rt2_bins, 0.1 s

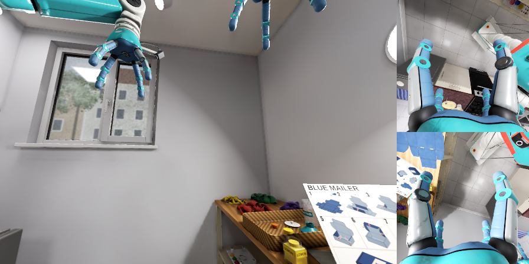R 404 -55 622, 3 0 -100, 0 100 0, 126, tips 0 -73 123, 72 0 123, 0 72 123, -72 0 123. L 421 287 553, 0 0 -100, -1 -100 0, 126, tips 0 73 123, 73 0 123, 0 -73 123, -73 0 123. Base. Head 15 -11. Camera 156 22 357, 95 25 20, 26 -97 0

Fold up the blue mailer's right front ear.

0 128 128 128 128 128 128 0 128 128 128 128 128 128 128 128 128 128 128 128 128 128 128 128 128 128 0 128 128 128 128 128 128 128 128 128 128 128 128 140 130 116 128 128
